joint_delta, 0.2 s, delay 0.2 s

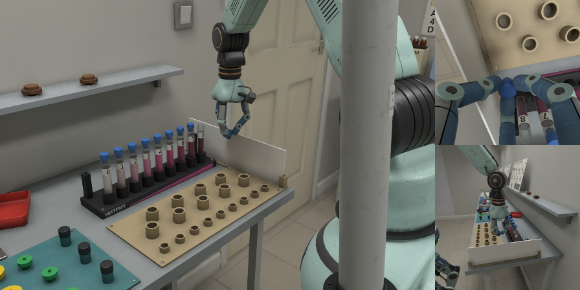R joints 19 28 103 3 42 -69, 451 -163 142, 0 0 -100, 67 74 0, 16, tips 0 -16 146, 14 8 147, -14 8 146. Torso joints 282. Base. Camera -225 615 546, 62 -67 -40, -73 -68 1

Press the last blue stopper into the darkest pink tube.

R466565305490623440484t500508497i488493493m510495495 B500500500
